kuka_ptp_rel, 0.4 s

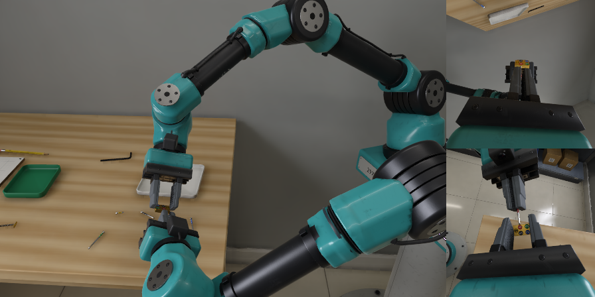R joints -11 56 64 40 42 71, 802 4 162, 29 75 -60, 94 -12 31, 30. L joints 5 68 61 -119 -78 26, 808 54 153, -7 -98 -17, 88 -14 45, 4. Camera 866 622 664, -25 -81 -52, -95 30 -1

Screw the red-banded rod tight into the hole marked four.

R: GRIP(0.0)
L: PTP_REL {A1 -0.01, A2 0.11, A3 -0.27, A4 -0.17, A5 -0.15, A6 -44.85}
L: GRIP(2.1)
